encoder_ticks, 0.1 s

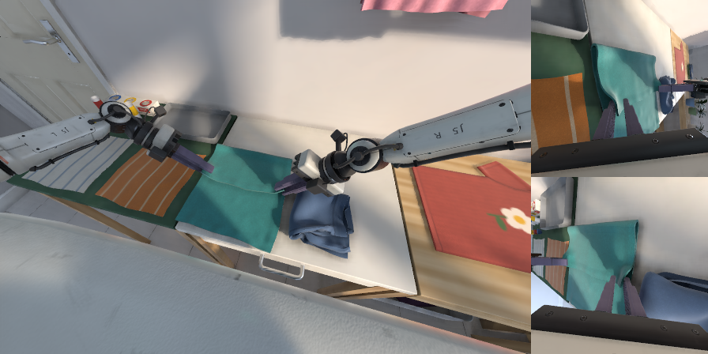R joints 115 13 -143 108 -34 7 39, 426 38 831, 8 58 -81, -1 -81 -58, 19. L joints 38 72 -50 92 -57 67 3, 435 285 833, 8 -72 -69, -1 -69 72, 19. Torso joints 324. Base. Head 14 54. Camera 141 18 1283, 57 14 -81, 25 -97 0
3355,2201,426,3271,1660,2126,2496,19,2478,2871,1474,3093,1396,2810,2078,19,324,0,0,2048,2210,2666

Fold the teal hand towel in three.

3371,2222,426,3286,1659,2138,2491,19,2481,2883,1481,3078,1409,2831,2063,19,324,0,0,2048,2210,2666
